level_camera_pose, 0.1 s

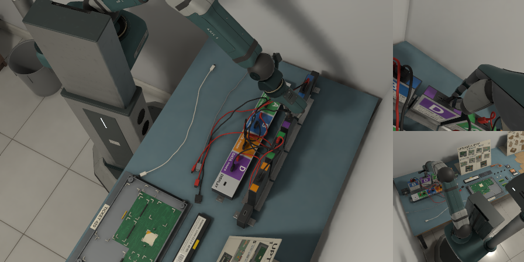R 205 1250 675, 1 100 8, 82 4 -58, 0, tips 13 38 124, 18 54 126, 7 45 64. Base. Camera 1431, -7 89 45, 100 7 0
R551813419501600508582504442000t500500500i500500500m500500500 B500500500

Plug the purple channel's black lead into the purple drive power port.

R552813419501600509582504442000t505522491i502478490m500500499
